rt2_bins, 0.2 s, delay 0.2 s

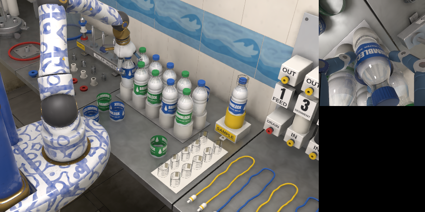R 522 236 166, 22 9 -97, 91 35 23, 66, tips 0 -40 146, 36 21 147, -36 20 147. Base. Camera -342 -814 1027, 56 55 -62, 72 -69 4

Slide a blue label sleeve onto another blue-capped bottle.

0 128 128 126 128 128 128 163 128 128 128 128 128 128 128 128 128 128 128 128
